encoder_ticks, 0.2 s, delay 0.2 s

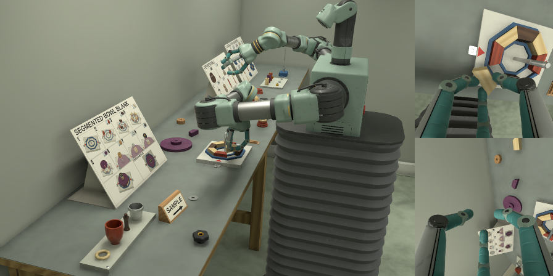R joints 102 79 -84 129 -137 74 73, 524 -352 339, 81 11 -58, -50 65 -57, 44, tips 0 -30 147, 26 15 147, -26 15 146. L joints 79 8 -91 114 -148 110 22, 399 -58 86, 18 -7 -98, 65 -74 18, 23, tips 0 25 147, 12 -11 144, -13 -11 144. Torso joints 362. Base. Camera -27 1539 778, 30 -88 -37, -95 -32 1
3211,2945,1096,3511,494,2893,2884,44,0,-30,147,26,15,147,-26,15,146,2948,2138,1012,3342,364,3304,2295,23,0,25,147,12,-11,144,-13,-11,144,362,0,0,2048

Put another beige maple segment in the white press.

3211,2943,1097,3512,493,2894,2885,45,0,-31,146,26,15,147,-26,15,146,2958,2073,977,3276,379,3261,2368,9,0,16,143,8,-5,142,-10,-6,142,362,0,0,2048
